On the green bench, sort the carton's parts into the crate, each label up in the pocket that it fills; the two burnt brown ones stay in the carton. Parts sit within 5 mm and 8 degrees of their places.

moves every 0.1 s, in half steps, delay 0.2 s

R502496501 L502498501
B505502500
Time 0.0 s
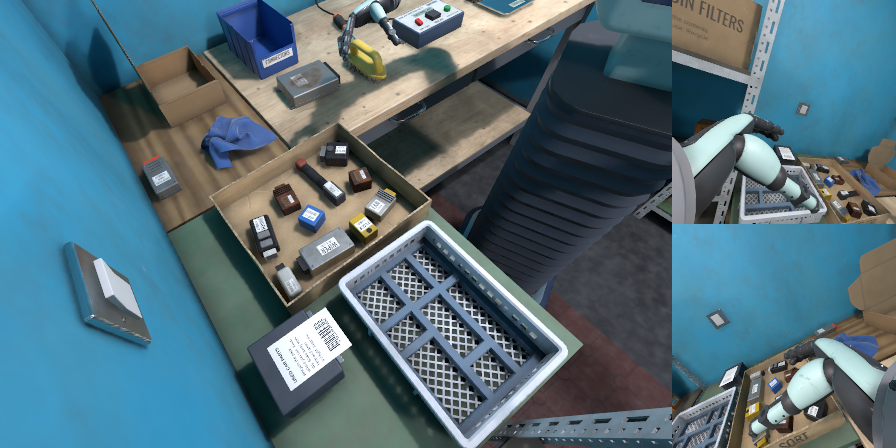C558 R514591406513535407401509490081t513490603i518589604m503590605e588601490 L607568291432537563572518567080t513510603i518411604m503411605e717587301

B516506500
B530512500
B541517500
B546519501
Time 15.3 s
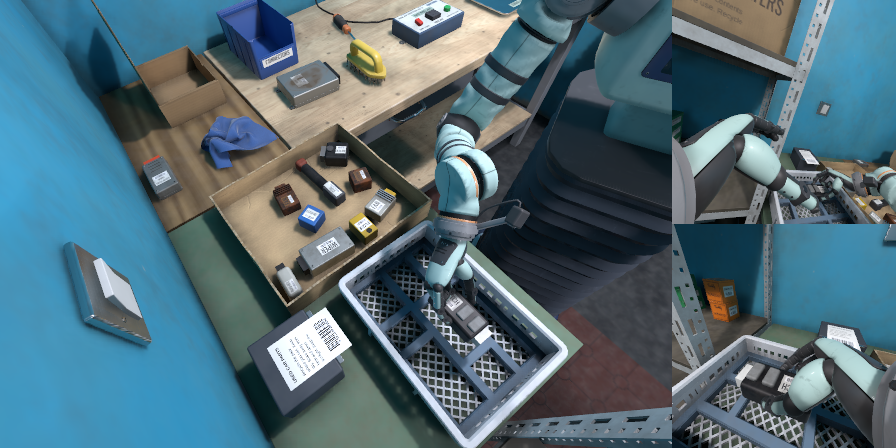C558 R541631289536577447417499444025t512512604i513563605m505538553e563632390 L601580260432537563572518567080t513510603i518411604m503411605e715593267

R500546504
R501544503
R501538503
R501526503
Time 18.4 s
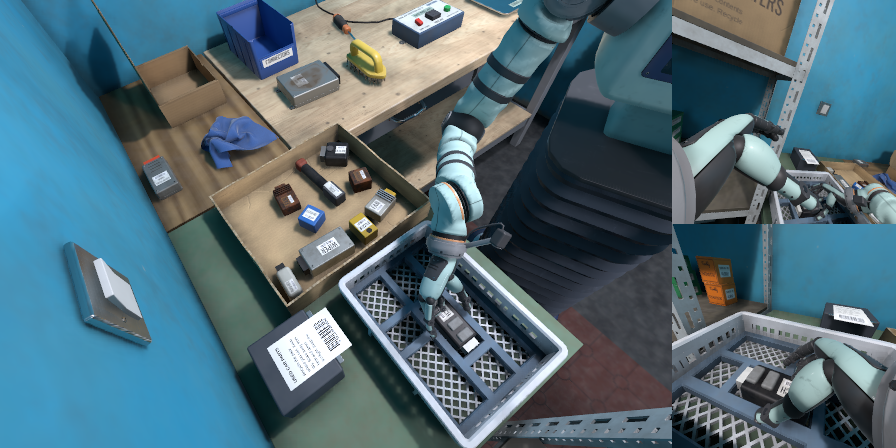C558 R542645290536577447417500444045t512500604i512579605m505537562e566634394 L601580260432537563572518567080t513510603i518411604m503411605e715593267

R485440530499526502500
R482464538501532503500
R479478543501536503500
R477486542501536503500
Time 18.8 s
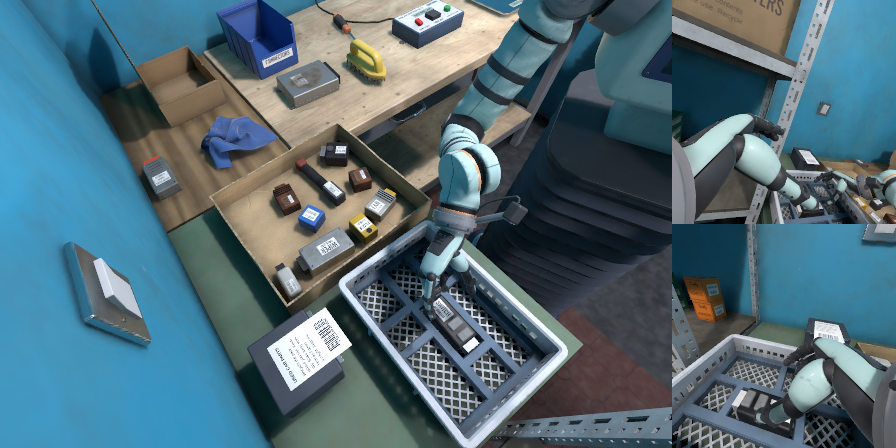C558 R539630294529577443411500455045t512500604i513579605m505537562e566634391 L601580260432537563572518567080t513510603i518411604m503411605e715593267

R476490544502536501500
R476494544502538501500e518506506
R477496542502538504500e505502512
R478498545502536504500e509504508
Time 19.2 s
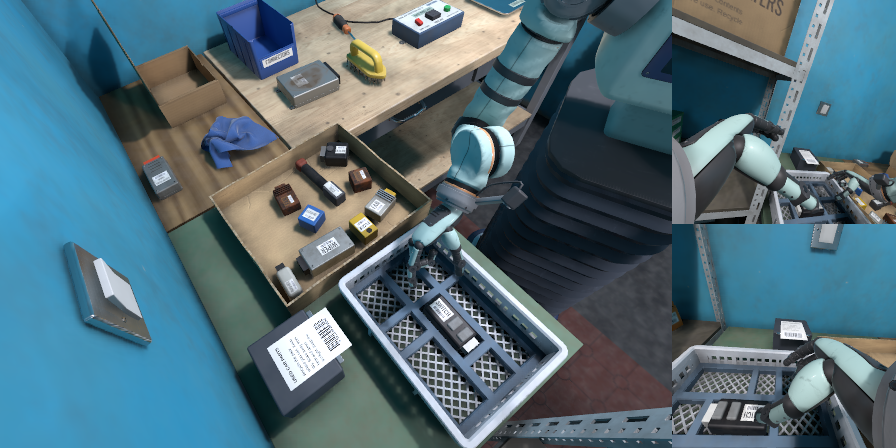C558 R533627303511578438402499480045t512500604i513579605m505537562e573637392 L601580260432537563572518567080t513510603i518411604m503411605e715593267

R476500544502536501500e511504504
R477498542502536501500e502502504
R477498542503536502500e497500505
R476500544503536502500e496500502
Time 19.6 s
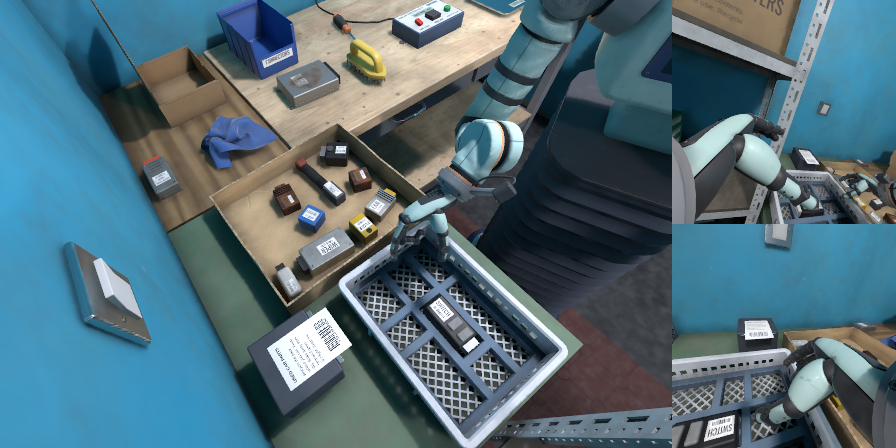C558 R528627312493578438400497508045t512500604i513579605m505537562e575638394 L601580260432537563572518567080t513510603i518411604m503411605e715593267

R477502542503536502500e497498501
R476504541503536502500e499498497
R476506541503538502500e508502491
R478508541503538502500e515504486
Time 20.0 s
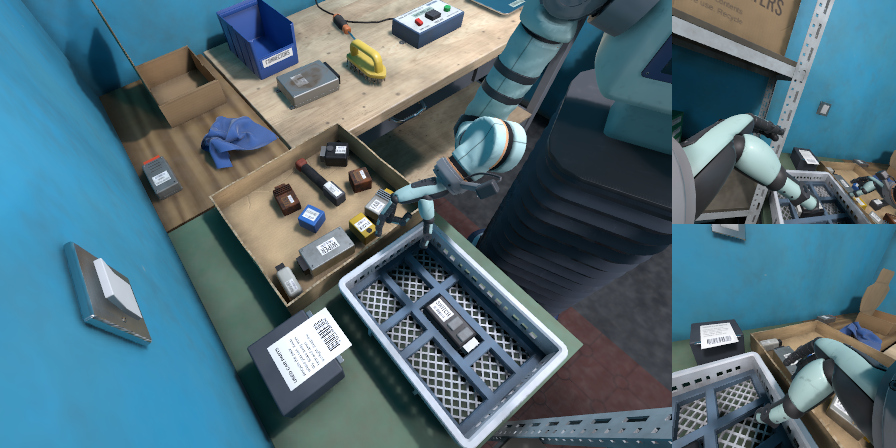C558 R522627322476579444406496535045t512500604i513579605m505537562e574638395 L601580260432537563572518567080t513510603i518411604m503411605e715593267

R479512539502536501500
R478518538503536499500
R478524538504536500500
R480528535504534500500
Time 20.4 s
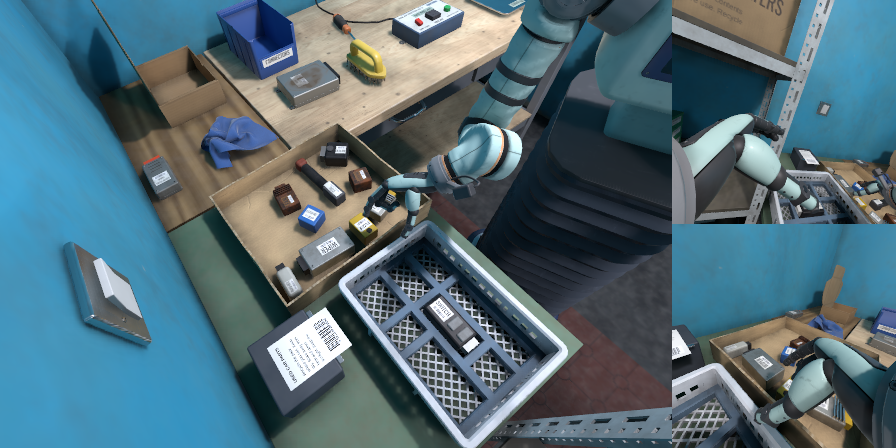C558 R516629331461580454420494559045t512500605i513579605m505537562e577638393 L601580260432537563572518567080t513510603i518411604m503411605e715593267

R480532535502528501500
R482534531502518501500e499502513
R488522521502510501500e495500513
R495504509500504500500
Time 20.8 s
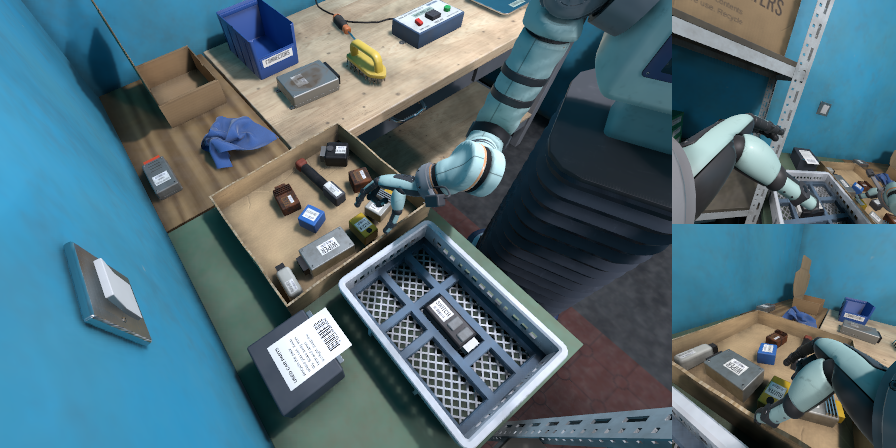C558 R511636339451581467437493577045t512500605i513579605m505537562e581639391 L601580260432537563572518567080t513510603i518411604m503411605e715593267

hold
hold
hold
R502498501
